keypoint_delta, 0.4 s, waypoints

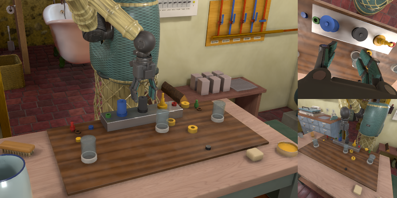R -6 571 1253, 0 100 0, 91 0 41, 68. Camera 731, 1 42 91, 100 -3 0

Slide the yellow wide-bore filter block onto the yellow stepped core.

R583528479501501499501500499
